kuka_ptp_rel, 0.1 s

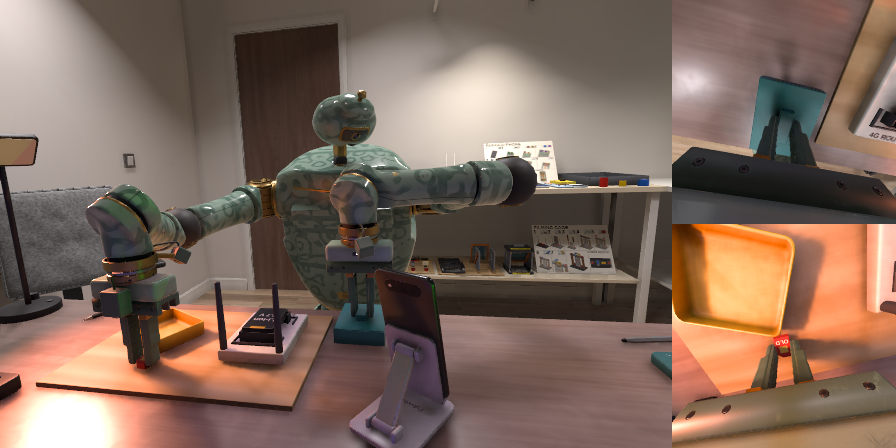R joints 106 18 -58 51 113 -134 -101, 737 -214 25, 1 1 -100, 5 100 1, 19. L joints 125 27 -94 99 134 -109 107, 573 96 40, 0 1 -100, -1 -100 -1, 17. Torso joints 75. Base. Camera 1174 176 301, -97 -19 -17, -19 98 -4

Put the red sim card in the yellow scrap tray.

R: PTP_REL {A1 1.06, A2 0.02, A3 -0.14, A4 -0.26, A5 1.40, A6 -1.27, A7 0.80}
R: GRIP(7.7)
L: PTP_REL {A1 1.44, A2 -0.06, A3 0.03, A4 -0.03, A5 1.67, A6 -0.66, A7 0.35}
L: GRIP(6.2)
